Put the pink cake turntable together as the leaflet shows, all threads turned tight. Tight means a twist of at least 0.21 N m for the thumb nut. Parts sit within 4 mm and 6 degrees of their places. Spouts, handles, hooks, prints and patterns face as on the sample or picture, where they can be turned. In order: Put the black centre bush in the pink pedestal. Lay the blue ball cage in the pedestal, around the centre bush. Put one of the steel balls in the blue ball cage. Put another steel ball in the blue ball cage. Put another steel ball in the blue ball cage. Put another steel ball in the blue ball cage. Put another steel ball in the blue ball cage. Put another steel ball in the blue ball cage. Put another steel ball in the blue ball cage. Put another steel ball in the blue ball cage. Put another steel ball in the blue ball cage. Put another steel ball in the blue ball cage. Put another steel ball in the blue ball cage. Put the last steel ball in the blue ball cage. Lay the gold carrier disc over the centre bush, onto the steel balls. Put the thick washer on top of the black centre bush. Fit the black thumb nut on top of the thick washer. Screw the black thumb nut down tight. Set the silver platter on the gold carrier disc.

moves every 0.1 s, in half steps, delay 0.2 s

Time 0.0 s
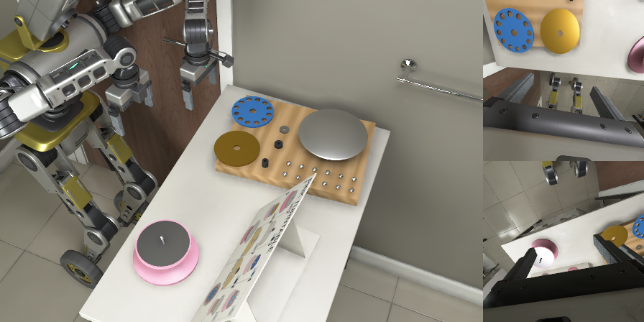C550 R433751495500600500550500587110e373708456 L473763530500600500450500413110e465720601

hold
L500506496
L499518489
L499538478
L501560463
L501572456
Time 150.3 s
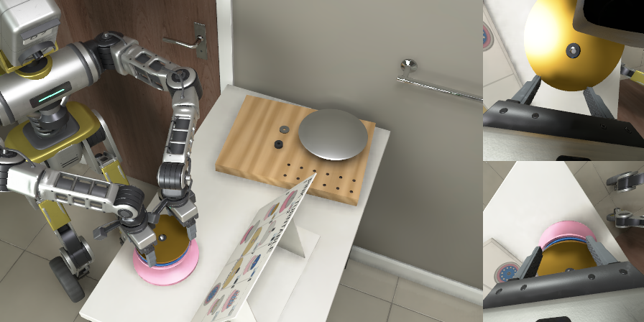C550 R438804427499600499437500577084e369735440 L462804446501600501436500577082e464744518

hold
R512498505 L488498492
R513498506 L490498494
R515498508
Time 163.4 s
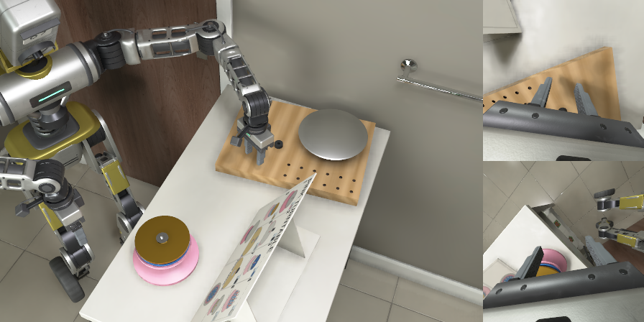C550 R398786432501600500437501578082e327714429 L515806511499600500439500579044e480746574

L565512575
L549510556
L532506536e498496506
L517502517
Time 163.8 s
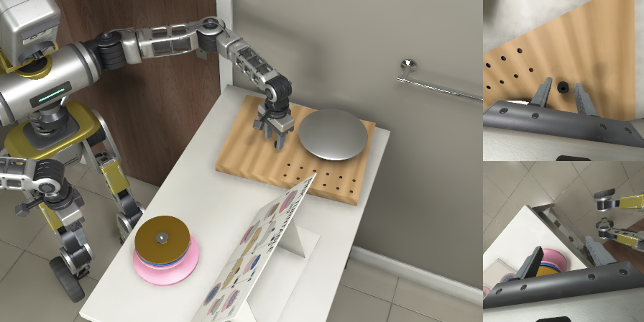C550 R398786432501600500437501578082e327714429 L528808526499600500439499579044e479748579

hold
hold
hold
hold
L498510499
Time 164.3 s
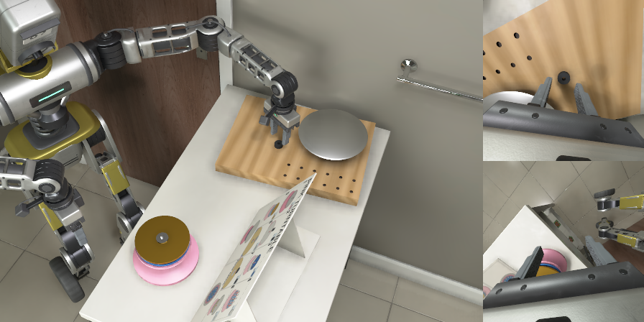C550 R398786432501600500437501578082e327714429 L531808529499600500439500579044e479747579

L498522499
L500530500
L500530500
L500524500
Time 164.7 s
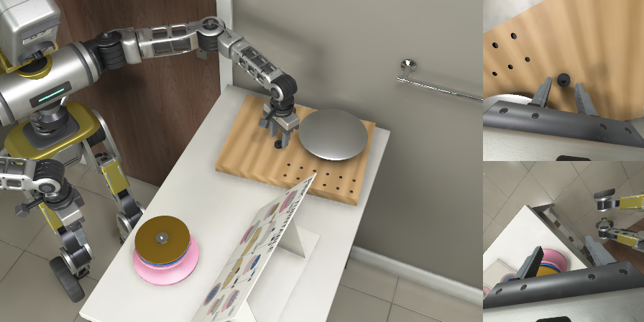C550 R398786432501600500437501578082e327714429 L531812529499600500439500579044e479748579

L500516500
L500508500
hold
hold
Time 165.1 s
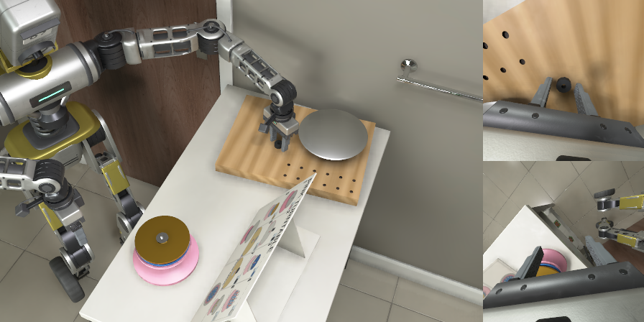C550 R398786432501600500437501578082e327714429 L531816529499600500439499579044e480750579

L500500500500500500470
hold
hold
hold
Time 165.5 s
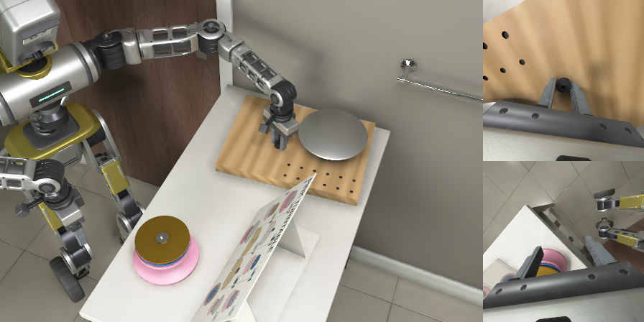C550 R398786432501600500437501578082e327714429 L531816529499600500439500579026e480750579

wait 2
L498492499
L495484496
L486476483500492497500
L474472469500482500500
L460474455500466500500
